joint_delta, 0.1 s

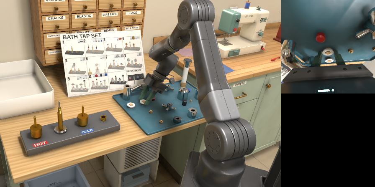R joints 52 54 73 34 64 62, 438 -386 24, 33 38 -86, -75 66 0, 41. Torso joints 426. Camera 158 769 760, 22 -83 -51, -95 -30 9

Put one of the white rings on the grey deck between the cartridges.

R500500499500501501493
